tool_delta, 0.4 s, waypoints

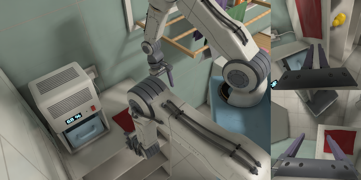R 53 727 709, 20 97 -14, -82 9 -56, 80. L -142 833 529, -43 64 63, 36 77 -53, 15. Camera 1737, -9 71 70, 99 12 0

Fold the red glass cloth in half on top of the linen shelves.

R500500500 L494492414500500500500
